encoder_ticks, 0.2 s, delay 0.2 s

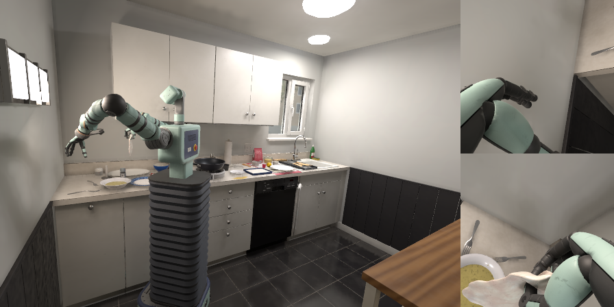R joints 68 57 -42 119 95 -107 90, 462 -139 362, 5 2 -100, 97 23 6, 0, tips 14 25 91, 17 36 89, 6 38 52. L joints -10 123 8 124 100 -47 61, 397 362 332, 0 0 -100, -100 0 0, 81, tips 13 10 103, 18 -89 104, 3 -89 105. Torso joints 432. Base. Camera -617 1299 576, 20 -97 -17, -98 -21 5
2820,2700,1571,3407,3134,830,3070,0,14,25,91,17,36,89,6,38,52,1931,3450,2139,3455,3188,1512,2739,81,13,10,103,18,-89,104,3,-89,105,432,0,0,2048

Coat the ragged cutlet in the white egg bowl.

2748,2655,1514,3391,3063,867,3047,0,16,36,85,19,28,83,6,38,52,1931,3450,2139,3455,3188,1512,2739,81,13,10,103,18,-89,104,3,-89,105,432,0,0,2048
